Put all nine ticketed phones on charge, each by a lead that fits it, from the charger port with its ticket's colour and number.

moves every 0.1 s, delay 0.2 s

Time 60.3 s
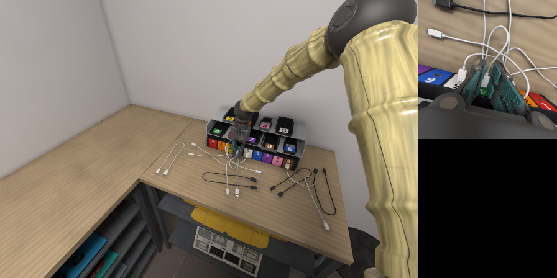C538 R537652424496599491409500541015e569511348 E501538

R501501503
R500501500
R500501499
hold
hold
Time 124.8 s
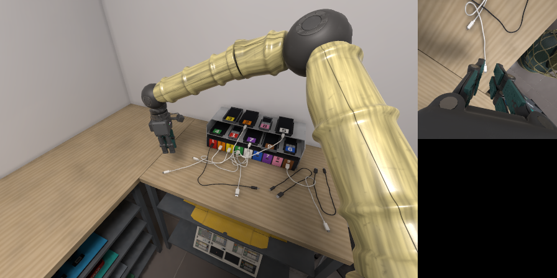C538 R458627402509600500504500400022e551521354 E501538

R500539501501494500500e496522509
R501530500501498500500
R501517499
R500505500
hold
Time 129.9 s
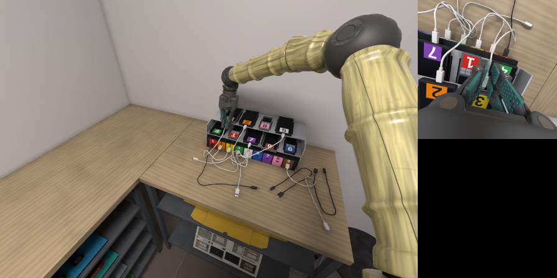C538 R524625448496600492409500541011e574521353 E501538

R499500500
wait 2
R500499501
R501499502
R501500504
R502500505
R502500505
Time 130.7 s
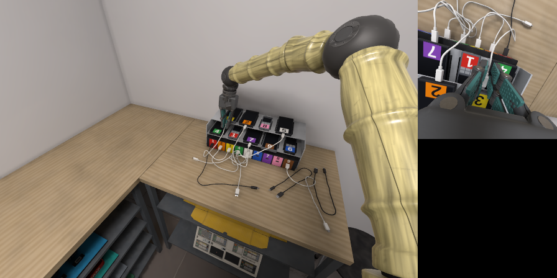C538 R524625448496600492409500541011e573521353 E501538

R502499504
R501499503
hold
hold
R502500504
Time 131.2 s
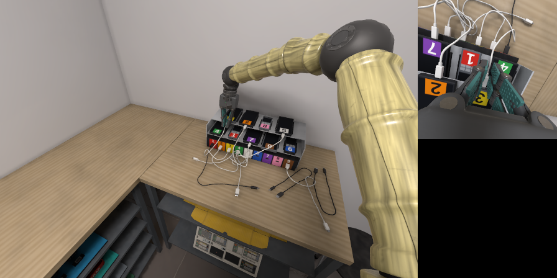C538 R524625450496600492409500541011e573523354 E501538

R503500506
R503500507
R503500507
R502500505501500499500
hold
R501500502
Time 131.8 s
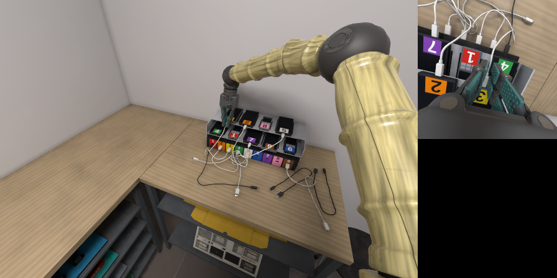C538 R525625452496599491409500541011e572524355 E501538

R500500499
R500500498
hold
hold
hold
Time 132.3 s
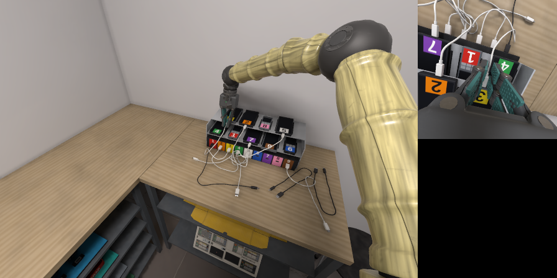C538 R525625451497600492409500541011e572523354 E501538

R499499499
hold
hold
R500499499
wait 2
R500499499500500500515
hold
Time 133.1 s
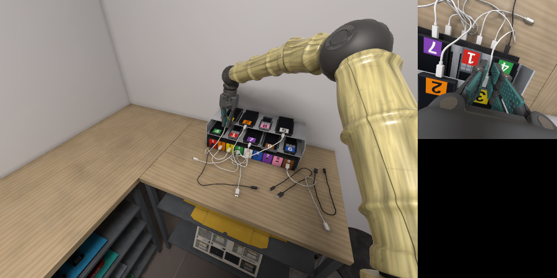C538 R525625451496600492409500541011e572523354 E501538

hold
hold
R498498499
R494488489
R489478476500502500500
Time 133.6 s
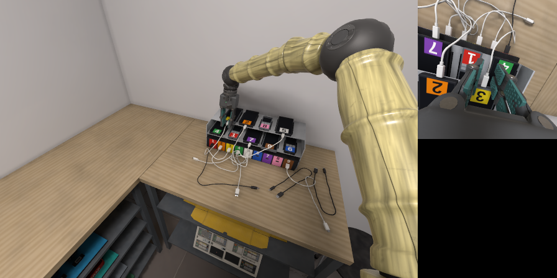C538 R525625450496600492409500541026e572522354 E501538

R482480460500509500500e504465479
R477490450500519500500e500461476
R479498447499531500500e493458472
R486499449499541500500e487457470
R494499453499546500500e484459468
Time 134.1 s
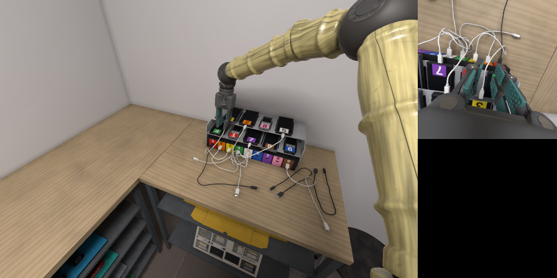C538 R516618432495600493419500559026e572503342 E501538

R502499457499548500500e481461467
R508500460499548500500e478463466
R513500462499547500500e475466466
R515500462499547500500e472468465
R517500462500548500500e469471464
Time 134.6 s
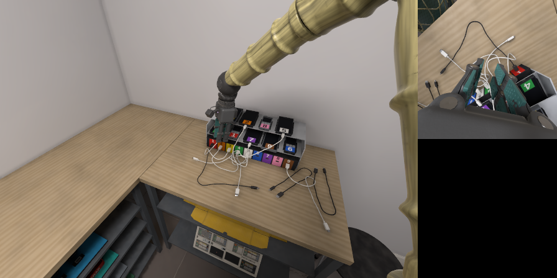C538 R515618410491600499484500599026e563486327 E501538

R518500462500547499500e466475465
R519502461499547499500
R519510463499547500500
R518521466499548500500
R515536475499546500500
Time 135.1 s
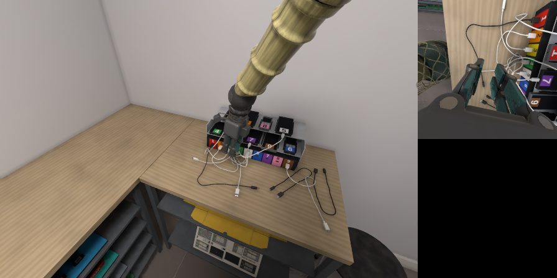C538 R526619387494600507574500567026e542470306 E501538

R511548485500542499500
R507554493500532499500
R503551498500520500500e488530535
R502542499500510500500e495526531
R501529500e495519522
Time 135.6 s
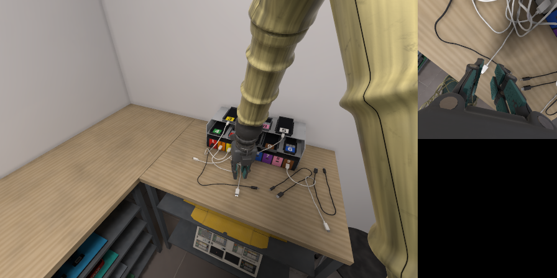C538 R532641377500600509600500499026e526481316 E501538

R499515499e496510511
R499504499e498504503
R500500499500500500500e499501500
R500499500
R499501500
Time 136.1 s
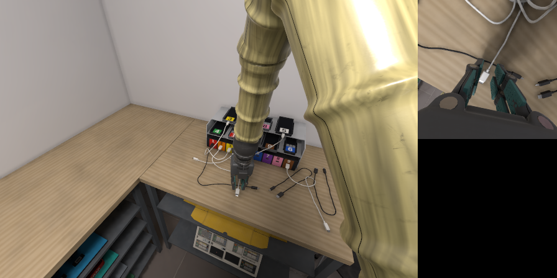C538 R532652377501600509600500494026e524486322 E501538

R499507500500501500500
R499513499500503500500
R500514499
R500511500
R500508500e497507505
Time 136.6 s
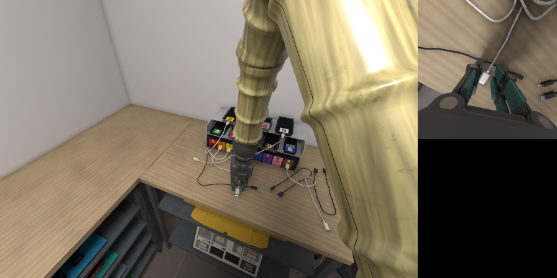C538 R532656377501600509600500491026e523489325 E501538

R500505500
hold
R500504500
hold
hold
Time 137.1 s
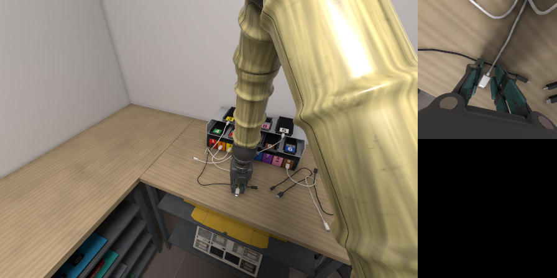C538 R532658377501600509600500491026e523490327 E501538

R500504500500500500490
R500504500500500500490
R500504500500500500490
R499504500501500500491
R499504500501500500491
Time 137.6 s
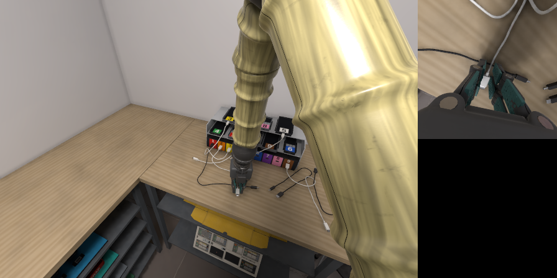C538 R532658377501600508600500491017e522491327 E501538

R500504500500500500492
R500495500500500500492
R500480500501500500492e507484487
R503465504501492500500e512476479
R509457510500477500500e519474478
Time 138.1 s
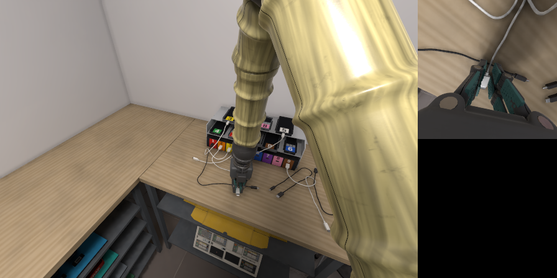C538 R532655377501600508600500491015e523488323 E501538

R512464514499466500500
R513478515499460500500
R514489514500457500500
R515493514500456501500
R515495513500456500500e556503508
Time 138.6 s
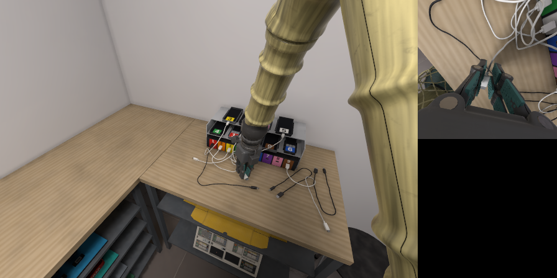C538 R538639383496600507586500551015e541479318 E501538

R516497512500456500500e554506508
R516498511500456500500e552509508
R517499511501457500500
R519500510501457500500
R520500510500457500500
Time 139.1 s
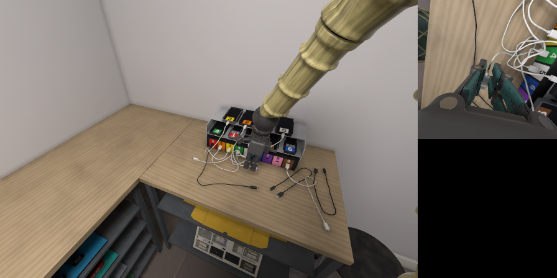C538 R546638389492600502527500596015e565481322 E501538

R520501510499457500500e550519506
R521502511500456500500e550522506
R523505512500456500500e545524506
R524509512500456500500e541527507
R521518512500460500500e533530511
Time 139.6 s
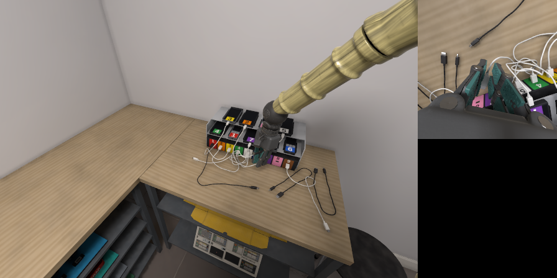C538 R557639395493600495448500585015e591490325 E501538

R516530511501467500500e521531516
R512531512501478500500e511528517
R509519517e505521514
R506507515e502512509
R502502507500500500500
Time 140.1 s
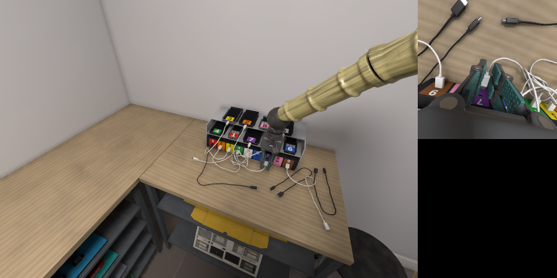C538 R567651403496600492409500541015e607508333 E501538

R500500501
hold
hold
hold
hold
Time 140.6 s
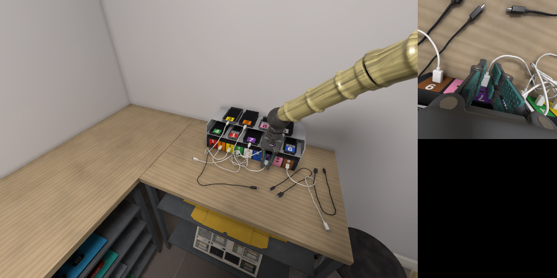C538 R568652405496600492409500541015e608510334 E501538

hold
R500500501
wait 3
R500499501
R500499502
R501499504
R502500505
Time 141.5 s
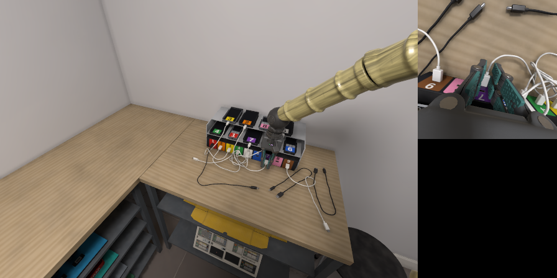C538 R568652406496600492409500541015e608510334 E501538

R502500505
R502500505
hold
hold
hold
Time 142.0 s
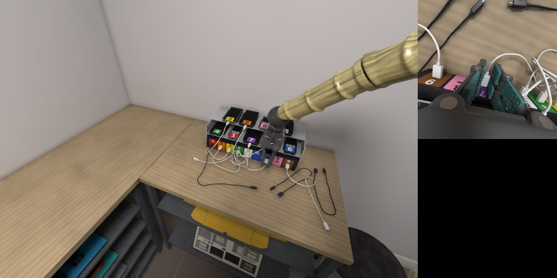C538 R569652408496600491409500541015e608511335 E501538

R502500505
R503500508
R504500509
R504500509
R503500507
hold
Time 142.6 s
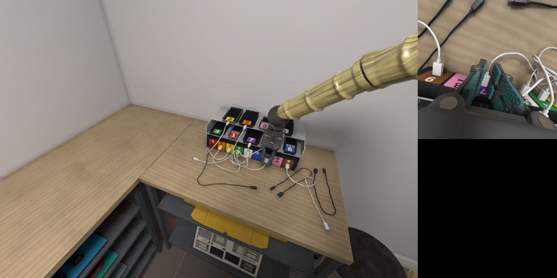C538 R570652409496599491409500541015e608512336 E501538

R501500503502500499500
R500500499
hold
hold
R500499499500500500510
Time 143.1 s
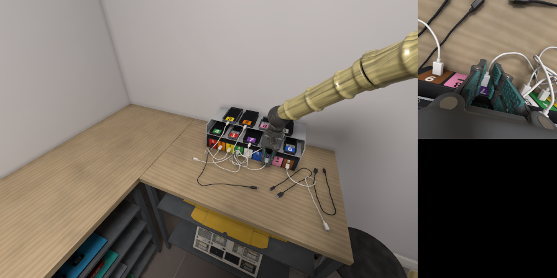C538 R570652409496600492409500541015e608511335 E501538

R499499499500500500505
hold
hold
R500498499
R498484496
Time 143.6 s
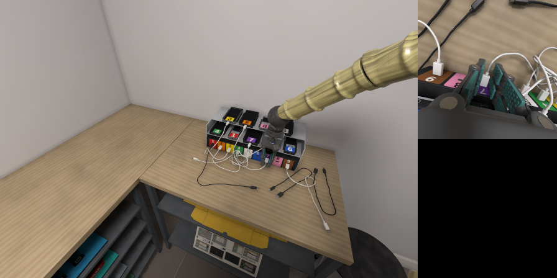C538 R570652408496600492409500541020e608511335 E501538

R494469490500502500500e503481483
R485461477500510500500
R477462467500520500500
R471466463499532500500
R468470461499541500500e464454472
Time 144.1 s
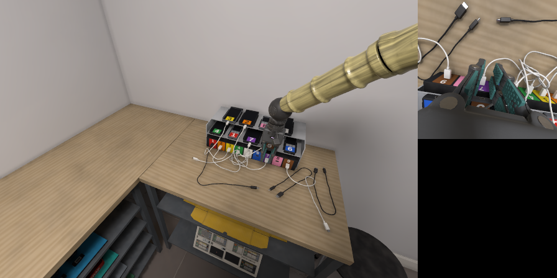C538 R564637400495600493416499554020e605497325 E501538

R467476460499545500500e457456471
R469485461499546500500e451462474
R476511471499545500500e449480493
R484536484499543500500
R493550495499533501500
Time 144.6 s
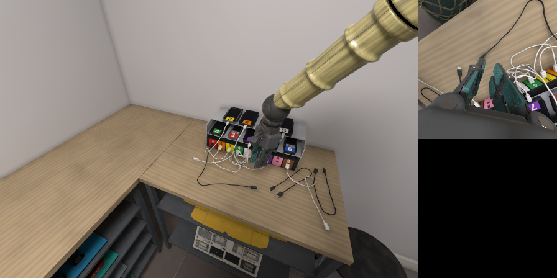C538 R548629380492600499482500598020e581477314 E501538

R499549500500522501500
R501538500500511500500
R500527500
R499515500
R500505500501500500500
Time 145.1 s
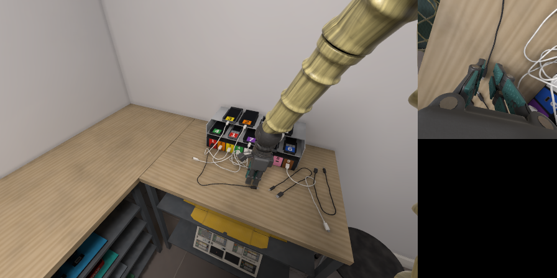C538 R546651379492600501519501598020e567486327 E501538

hold
R500499500500500500500
hold
hold
R499506499
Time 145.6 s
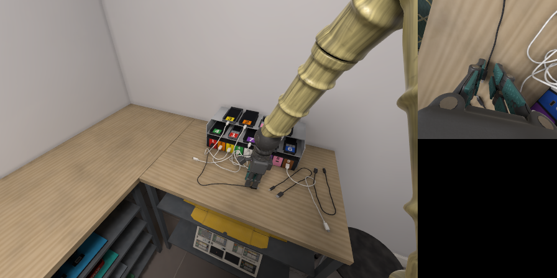C538 R546652379491600501519500598020e567487328 E501538

R497513498
R498515499e500510510
R499512500
R500508499
R500505499
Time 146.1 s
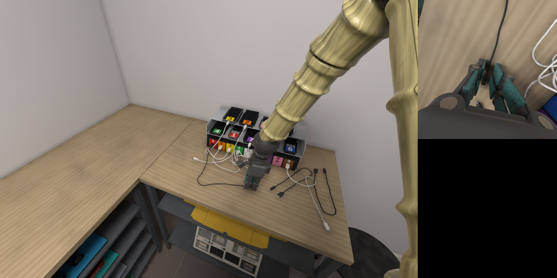C538 R546658378492600501519500598020e567490331 E501538

hold
hold
R500504499500500500490
R500503499500500500490
R500503499500500501490
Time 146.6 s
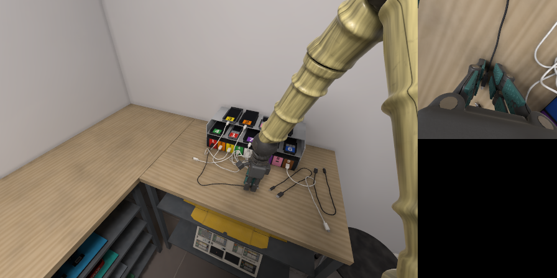C538 R546659379492600501519500598020e566491333 E501538

R500503501500500501495
R500503501500500501495
R500503500500500500495
R500494500
R499477501500499501500
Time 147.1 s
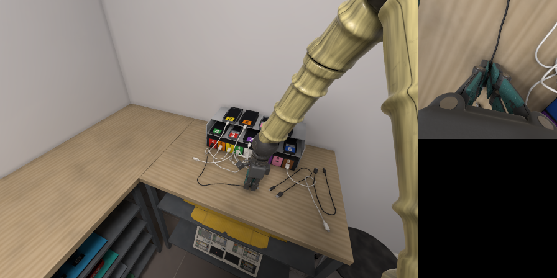C538 R546659379492600501519500598009e566491333 E501538

R496460507500494501500
R490450515500485500500e514478475
R484453526500473500500e519488484
R480463535500462500500e524503499
R478476542500456500500e525518514
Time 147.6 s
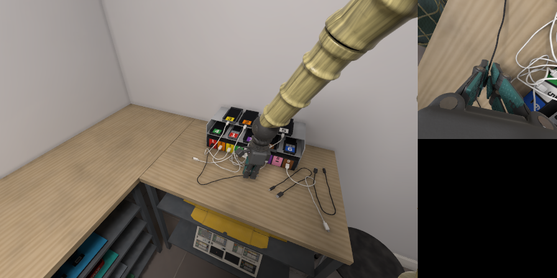C538 R543641383491600500503500600009e570484324 E501538

R477487546500454500500e522529525
R476495548500454500500e515536532
R476500550500455500500e508540535
R479507547501462501500
R484516540501474501500
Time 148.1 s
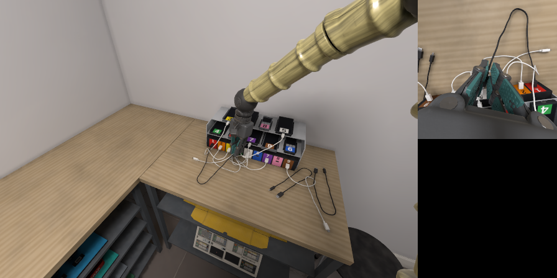C538 R531632407495600493428501569009e580493332 E501538

R492518533501486500500
R501513527501494500500
R505506518
R504502508
hold
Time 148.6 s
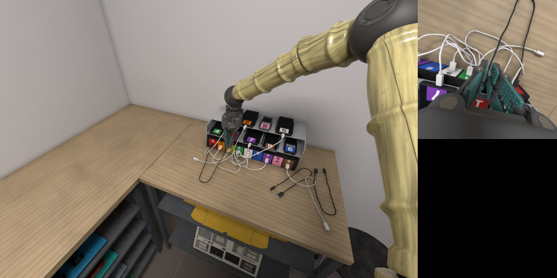C538 R527638427497600491409500540009e579513347 E501538

hold
hold
hold
R500500502
R501499504
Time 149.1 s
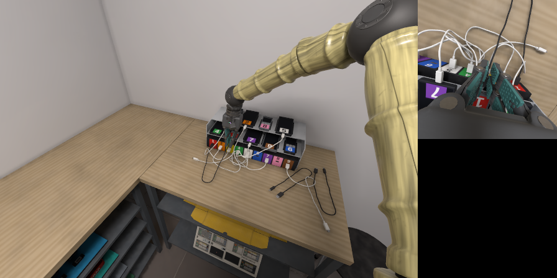C538 R527638427497600492409500541009e579513347 E501538

R501500505e503505502
R502500504
R502500504
R502500505
hold
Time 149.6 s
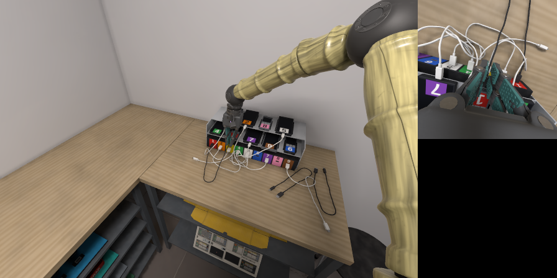C538 R528638430497600492409500541009e579514348 E501538

hold
hold
R502500504
R503500507
R504500508
R504500507
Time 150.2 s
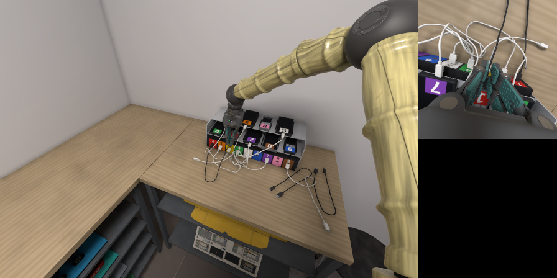C538 R529638431496600491409500540009e580516349 E501538

R503500506
hold
R502500502
R500500499
hold
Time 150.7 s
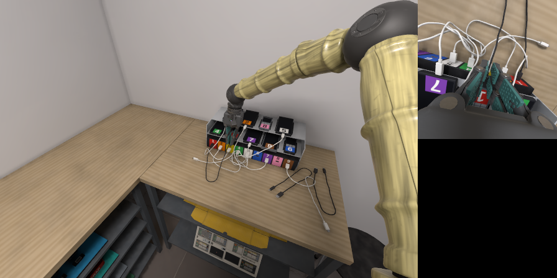C538 R529638432496600491409500540009e580516349 E501538

hold
hold
R500500499500500500517
hold
hold
hold
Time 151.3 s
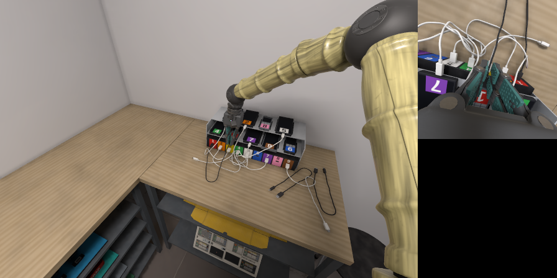C538 R529638431497600492409500541014e579515348 E501538

R499491497
R498476493
R505469482500496500500e514478482
R520475466500489500500e529475475
R532486457500478500500e540479473
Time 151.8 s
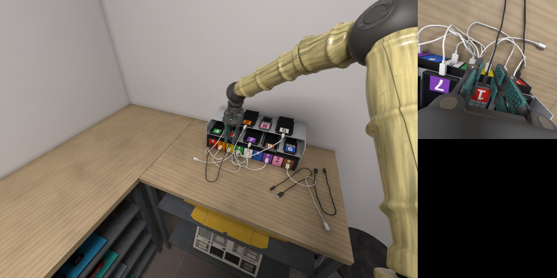C538 R528634429496600492409500541026e580512346 E501538

R538493455500466500500e547487473
R537498459499458500500e548495476
R535500462499455499500e547501478
R534499466499455499500e545503477
R533499467499455499500e545505476
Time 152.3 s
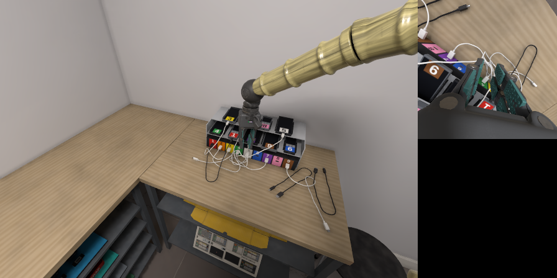C538 R544626409500600492400500493026e601502332 E501538

R532499468500455500500e544506474
R532499468499455500500e543508473
R531499469499455499500e543511472
R530499471500455499500e542512470
R529501471500455499500e541514469
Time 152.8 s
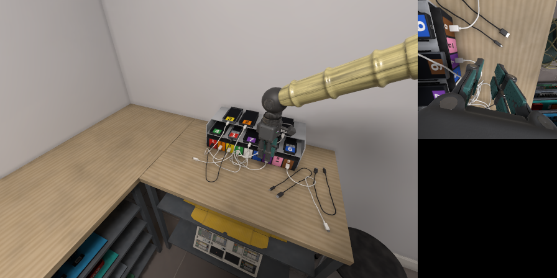C538 R562626390506600495440500420026e626505318 E501538

R527504471499456499500e540518469
R524515474499456499500e536522475
R519530480500458500500e529526484
R512541487500466500500e518526498
R504546495499477499500e506523513
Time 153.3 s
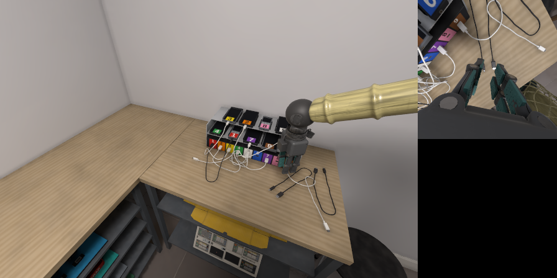C538 R577629375509600502520500402026e648514301 E501538

R499541500499487500500
R498533501500494500500
R499520499
hold
R500501500
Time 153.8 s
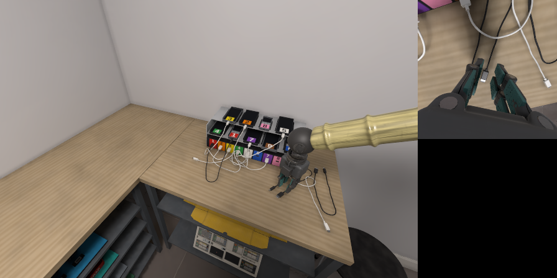C538 R580650371507600504557500417026e652525306 E501538

hold
hold
R498506499
R497513499
R498514499e499508507
